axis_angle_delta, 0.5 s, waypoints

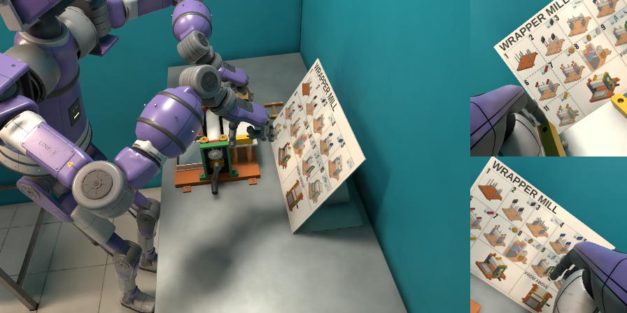R 545 -1 232, 0 0 -100, 94 34 0, 54, tips 15 0 125, 15 94 126, 6 43 74, -10 41 66. L 441 228 161, 1 1 -100, -94 -35 -1, 44, tips 15 -6 124, 16 -84 126, 6 -45 63, -10 -43 56. Base. Camera 724 -669 878, -23 66 -71, 96 25 -7

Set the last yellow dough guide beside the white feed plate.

right position: 0.0 0.0 0.0; gripper: 5.4; thumb: 0.0 -0.1 0.0; index: 0.0 0.0 -0.1; middle: 0.0 0.0 0.0; ring: 0.0 0.0 0.0
left position: -0.1 -0.4 -1.4; rotation: -0.93 0.15 -0.33 0.5; gripper: 2.9; thumb: 0.3 -3.0 -0.3; index: 0.2 3.0 -0.6; ring: 0.0 0.0 0.0
base: 0.0 0.0 0.0
